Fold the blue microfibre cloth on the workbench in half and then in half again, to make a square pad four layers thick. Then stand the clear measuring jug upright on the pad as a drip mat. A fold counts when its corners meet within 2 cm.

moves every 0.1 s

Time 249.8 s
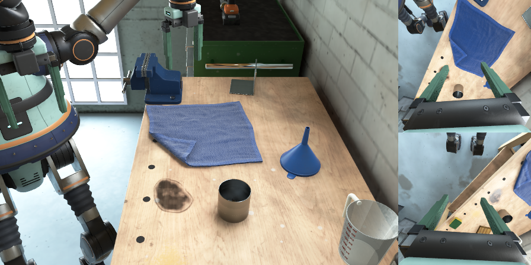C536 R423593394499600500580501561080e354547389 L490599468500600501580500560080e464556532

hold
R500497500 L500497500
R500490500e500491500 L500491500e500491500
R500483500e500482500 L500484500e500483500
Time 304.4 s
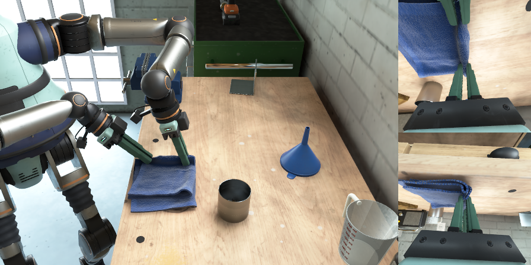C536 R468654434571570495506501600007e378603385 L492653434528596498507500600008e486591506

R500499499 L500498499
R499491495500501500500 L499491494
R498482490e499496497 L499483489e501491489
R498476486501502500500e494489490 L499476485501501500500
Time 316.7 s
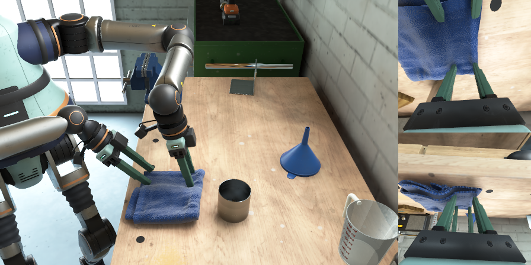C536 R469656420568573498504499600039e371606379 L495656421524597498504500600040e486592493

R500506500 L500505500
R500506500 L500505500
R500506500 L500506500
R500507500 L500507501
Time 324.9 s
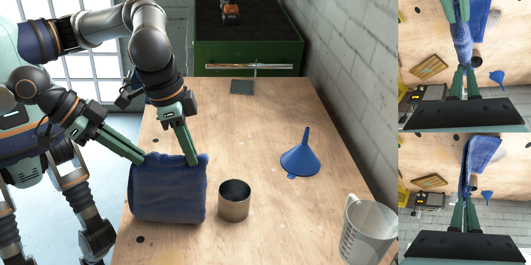C536 R472613384572569499501500600007e361587368 L497613385529596499501501600008e467564457

R501526472 L500526472
R500524478 L501524478
R500523486 L500524487
R500522502 L501522502
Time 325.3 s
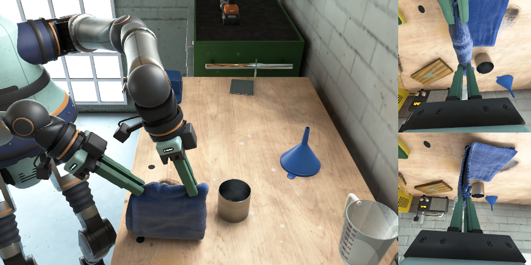C536 R472624376572569500501500600007e359593367 L497624377530595499501501600008e461572447

R500521517 L501520516
R500520525 L501519523e523496527
R500519525 L499519524
R499519523 L499519524
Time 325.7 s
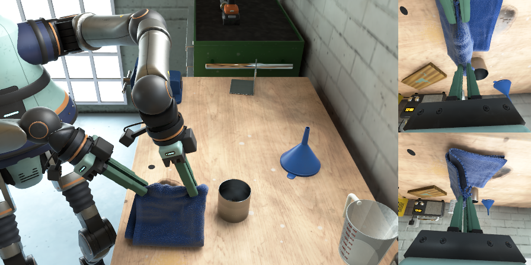C536 R472633386572569499501500600007e360598368 L497633387530595499501501600008e470571457

R500519522 L500519523
R500521522 L500520521
R500519519 L500520518
R499518516 L500518515
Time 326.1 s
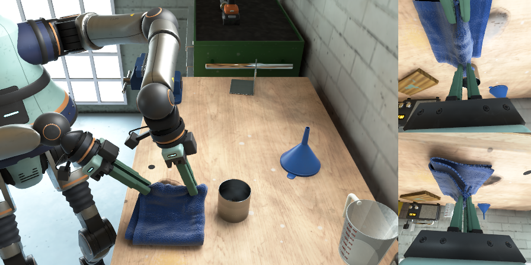C536 R472641395572569499501500600007e362602370 L497641396530595499501501600008e477573466

R500513512 L500513512
R500508508 L500507507
L500503502
hold
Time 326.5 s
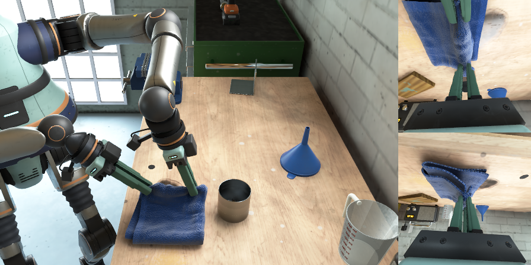C536 R472644397572569499501500600007e363604371 L497644398530595499501501600008e478575469

L500500500
hold
R499501500501500500500 L500500501501500500500
R497504502506501499500 L497503502505501500500
R495508504511502499500e491515498 L495508504510501500500
R495511504513501500500 L494511504513501500500
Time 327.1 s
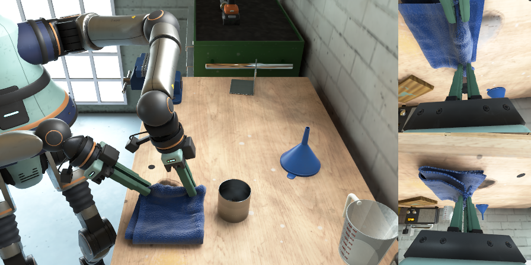C536 R471646398573568504503492600007e361607370 L496646399530595506502494600008e477575466

R496512504513501500500 L495512504513502500500
R497511504512501499500 L497511503512502500500
R497510503510501499500 L498509502510501500500
L499505501
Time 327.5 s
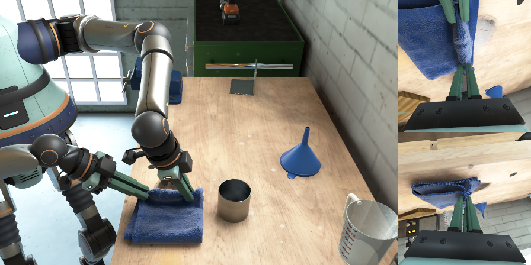C536 R469651400574566514504475597007e357613370 L495650401530593522504476597008e472579457

R500501500502500500500
L500500501
R500500501
hold
hold
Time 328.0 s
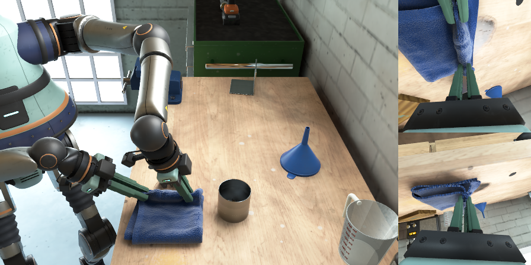C536 R469651400574566515504474596007e357613370 L495651401530593523504475597008e472579457

hold
R500501501
hold
R500500501
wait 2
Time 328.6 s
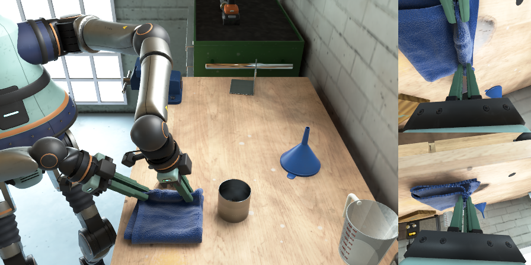C536 R469652400574566515504474596007e357614370 L495651401530593522504475597008e472579457

R500493496497500501500 L500493496498500500500
R500485491494500501500 L501486491495499500500
R500480488492499500500 L501480488492499500500e500486503
R500479484492499500500 L500479485492500500500e499487503
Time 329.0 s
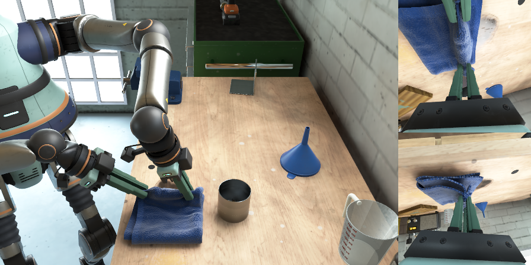C536 R469646397573567510503481598007e358609369 L495646398530594516503482598008e472576458

R501479479492500501500 L501479480492500500500
R501480475492500501500 L501481475493500500500
R501480473493500500500 L500481472493500500500
R500481472493500500500 L500482472493500500500
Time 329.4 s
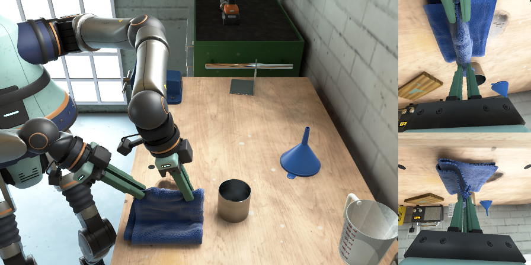C536 R470637387573569503503492600007e357602367 L495637387530595506503493600008e469574454

R500487477493500500500 L500487478494500500500
R500494485495500500500 L500495486495500500500
R500507498 L500506498
R500516510 L500516510
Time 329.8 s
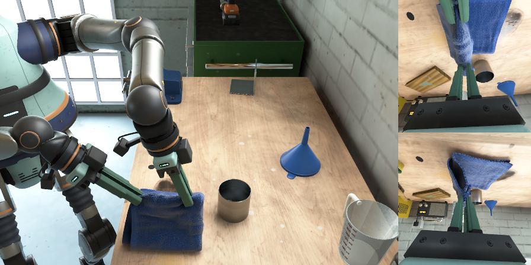C536 R469635380572569498503499600007e357599366 L495634381529596500503500600008e467574452

R499519520501500500500 L500519518501500499500
R499517522503501500500 L499517522504501499500
R498514522505501500500 L498514522505501500500e508500510
R498514522506501500500 L498513521506500500500e505499508
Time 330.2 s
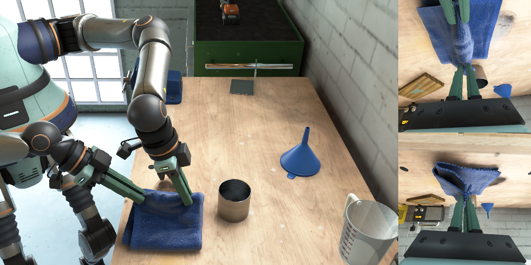C536 R469642389573569501504495600007e358604367 L494642390530595504504495600008e472575458

R499513520507500500500 L499512519507501500500e502500501
R499512516509500500500 L499512515508501500500e499503497
R499511511509501500500 L499512511509501500500e496506492
R499512507509501500500 L499512507509501500500e494509488
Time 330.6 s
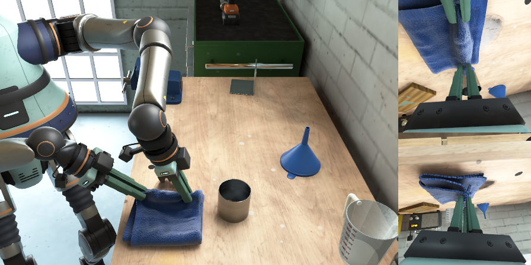C536 R468647396573568508505483598007e357609369 L494647397531594514505484599008e472576458

R499511505508501499500 L499511504508501500500
R499509502506501499500 L499508502506501500500
R499505501504500500500 L499505501504500500500
R500501500502500500500
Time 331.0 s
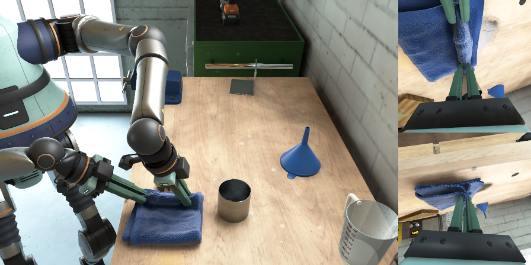C536 R468651398573567514505474597007e356612369 L494651398531592523505475597008e470579453

hold
hold
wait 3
R500500499
hold
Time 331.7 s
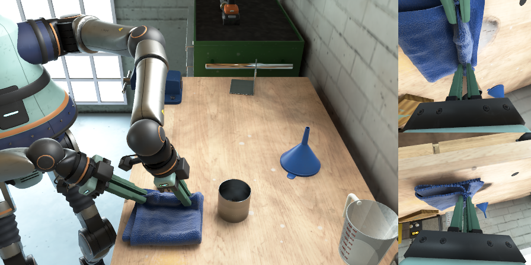C536 R468651398573567514505474596007e356613369 L494651398531592523505474597008e470580453

hold
hold
R500499500500500500529 L500499500500500500528
R500498500 L500498500
R500497501 L500497500
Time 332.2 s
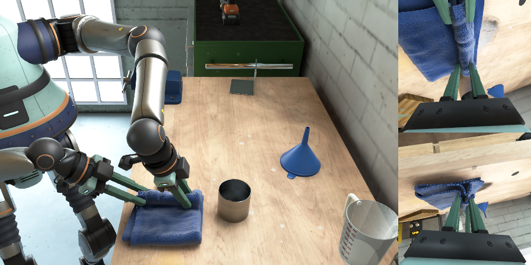C536 R468651398573567514505474596024e356612369 L494650398531592523505474597026e470579453

R500496500 L500496500
R500494500 L500495500
R500492500 L500492500
R499487500499500501500 L500485500499500499500
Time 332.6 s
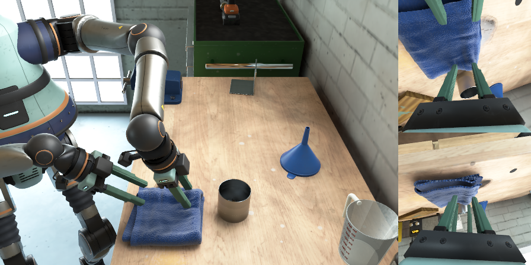C536 R468648398573566514505474596036e356611369 L494648398531592523505474597036e470578454

R498483500498500501500 L500479501498501499500
R497481501495500501500 L500477502495502499500
R494484501492500502503 L501477503491503498503
R493490501489500502500 L501480504488504497500
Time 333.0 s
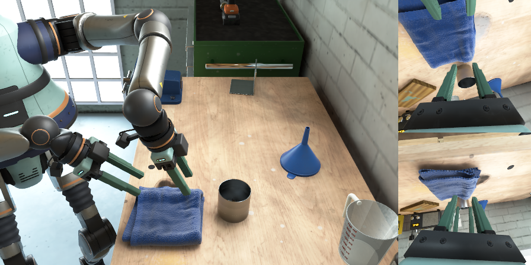C536 R466640398572569507506483598036e357605368 L494638399534593512508484598039e473572460

R492494501487499503505 L500483504487505497500e513484532
R492497501488499503500 L500487503488505498500
R493498500490500502500 L500489503491503499500
R497499500495500501500 L500494501495501499500
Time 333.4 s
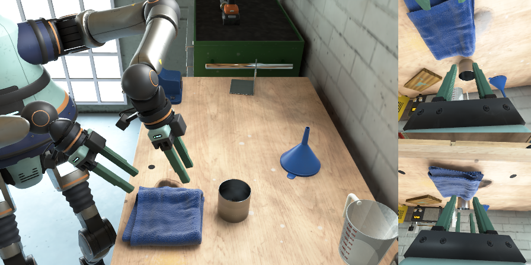C536 R463639398569572496506500600041e358601367 L494632400537593495514500599039e478567473

hold
L500500500
hold
hold
hold
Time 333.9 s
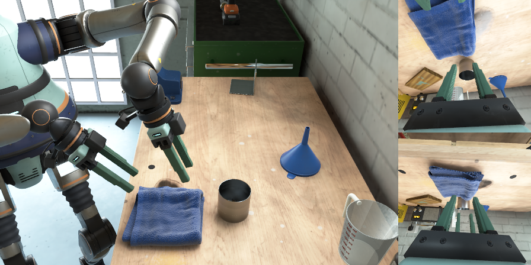C536 R463639398569572496506500600041e359600367 L494632400537593495514500599039e478567474

L498501503500505499504
L495501506499510498509
L494501509499513498500
L492502511499516497505
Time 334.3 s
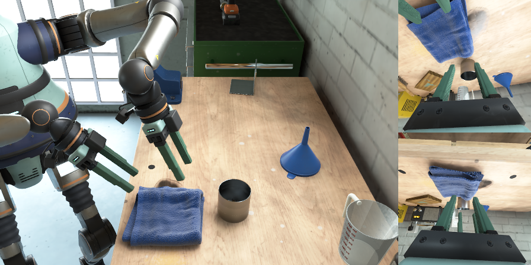C536 R463639398569572496505500600041e359600367 L492632403539591488529501596052e480567479

L491503512499517497500
L490502513498518497504
L490501512498518497500e505502526
L490502512499518497505e504502526
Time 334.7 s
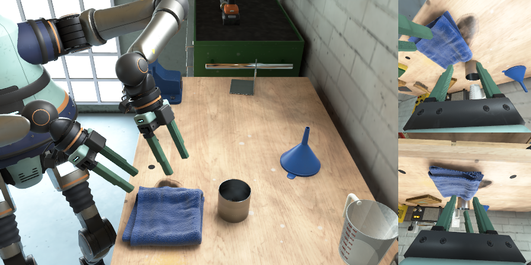C536 R463639398569572496505500600041e359600367 L487633408538589475554501584061e483568490

L490503512499518497500e503503526
L491503512498518497504
L492503510497517497500
L494505508496517497500
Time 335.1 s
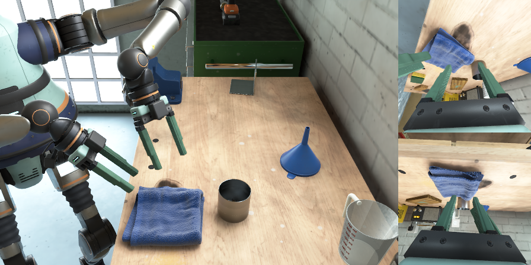C536 R463639398569572496505500600041e359600367 L483635413534586461574501567066e484571502

L497507505495517497500
L498508504495517497505
L499508503494517497500
L499508503493517498503
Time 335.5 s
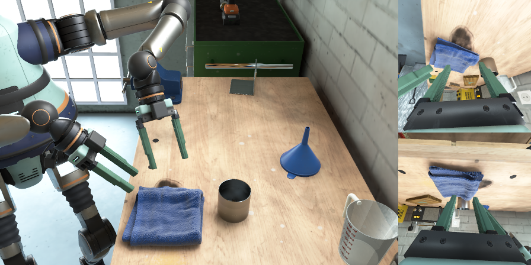C536 R463639398569572496505500600041e359600367 L482638415527581448588502548071e484577514

L499509503494517498500
L498510503494517498500
L498509503493517498500
L498508503493517497505
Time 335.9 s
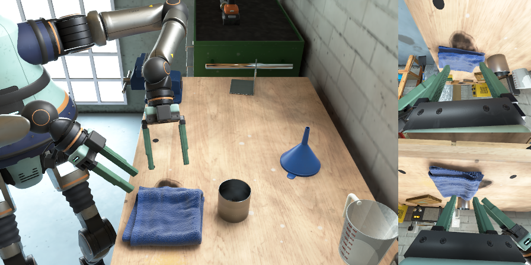C536 R463639398569572496506500600041e359600367 L481642416512574434598503521078e482584524

L498509504494517497500
L498508504494516498500
L499507503495513498500
L499505502496510498500
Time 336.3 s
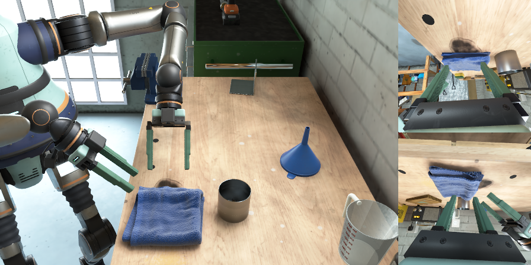C536 R463639398569572496506500600041e359600367 L481645417499568427600500499079e479587530

L500503501497506499500
L500501501499502499500
hold
hold
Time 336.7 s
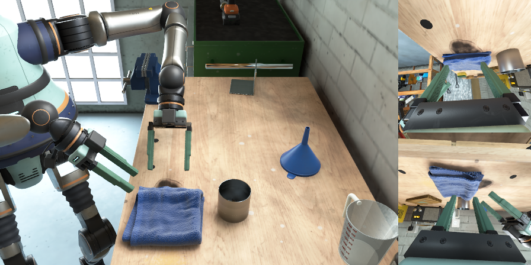C536 R463639398569572496506500600041e359600367 L480646418497567426600499496079e479588531

R493507507500497499505
R486515514500494498514
R481522518500492497500e483521495
R480524520500491496506
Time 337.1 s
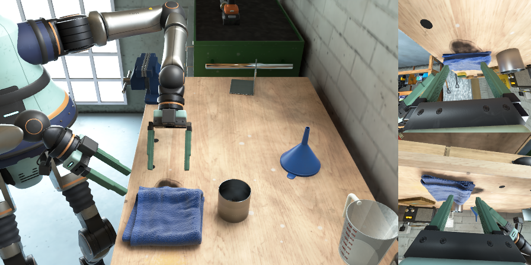C536 R457646404572570503496500600059e354605366 L480646418497567426600499496079e479588531

R483524519500492496500
R488522515500494496500
R496518509500496497500
R502515503500498498500
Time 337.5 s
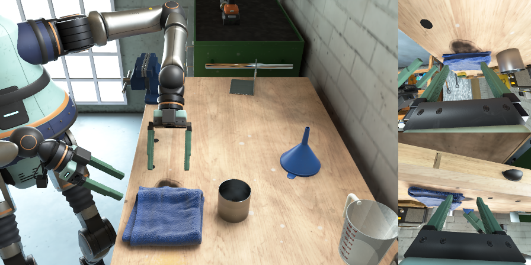C536 R453655409575566509488500599060e349613366 L480646418497567426600499496079e479588531

R505511501500500498500
R504509501
R502505500500500499500
hold
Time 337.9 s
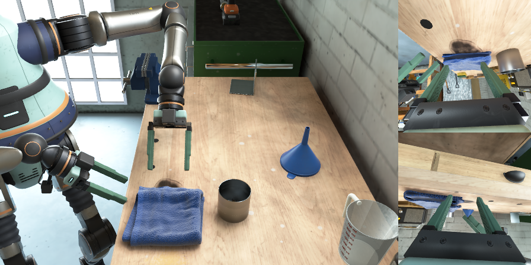C536 R455658410576564509488501599060e349616367 L480646418497567426600499496079e479588531

hold
R500500500
R501500500
R503503500501500501500
R505505500
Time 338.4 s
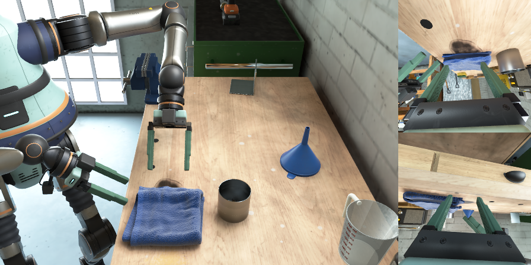C536 R456659410576565509488500599060e349616367 L480646418497567426600499496079e479588531

R507504500500500501500
R508502501500500501500
R510500500
R510500500
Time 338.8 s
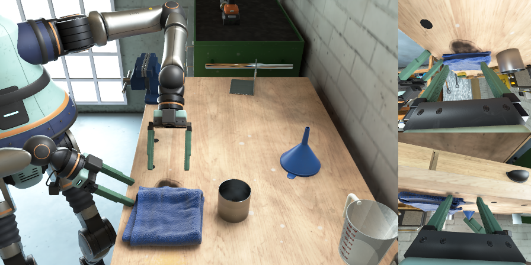C536 R459660410575566509488500599060e352616368 L480646418497567426600499496079e479588531

R509500500
R508500499
R505500500
R502500500
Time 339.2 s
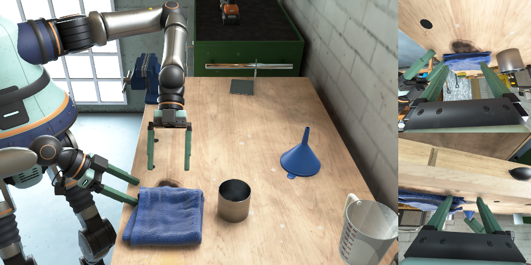C536 R462660410575566509488500599060e355615370 L480646418497567426600499496079e479588531

hold
hold
R496500500499502504500
R492501501499504509500
R494502501499506512500
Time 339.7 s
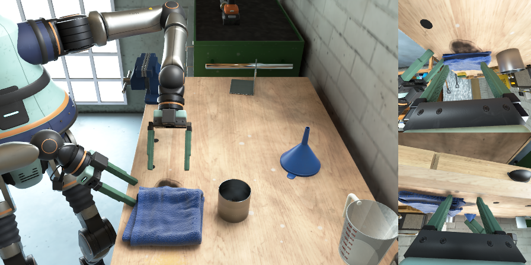C536 R460660410569572506492500600060e356614370 L480646418497567426600499496079e479588531

R498502501499506513500
R502502501500504510500
R504502501500503506500
R506502501
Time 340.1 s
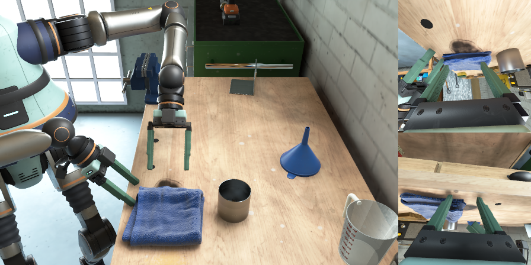C536 R460660410560580501498500600060e363609373 L480646418497567426600499496079e479588531

R508501501
hold
hold
hold
R504501499501499499500
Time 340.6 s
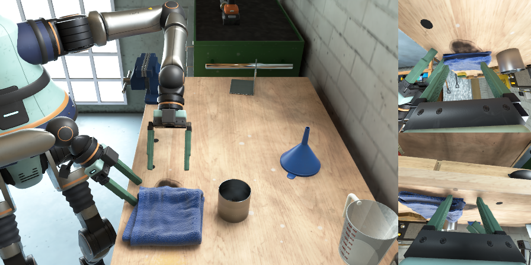C536 R462660410560580500499500600060e365609374 L480646418497567426600499496079e479588531

R507500499501499497500
R508498499500498495500
R506494500500497493500
R504491500501496491500
